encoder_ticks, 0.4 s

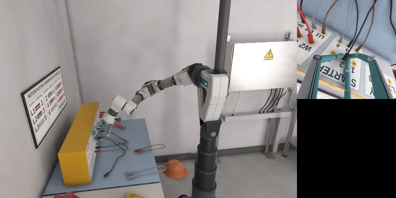R joints 61 36 -78 105 34 -77 -19, 703 -122 980, 57 -1 -82, 2 100 0, 11, tips 0 -17 198, 11 6 199, 0 6 197. Torso joints 463. Base. Camera 477 1030 1675, -10 -93 -36, -99 11 -3
2745,2461,1157,3238,2430,1170,1831,11,0,-17,198,11,6,199,0,6,197,463,0,0,2048

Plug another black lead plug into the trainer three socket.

2770,2478,1163,3298,2486,1137,1815,18,0,-19,198,14,8,199,-8,9,198,464,0,0,2048
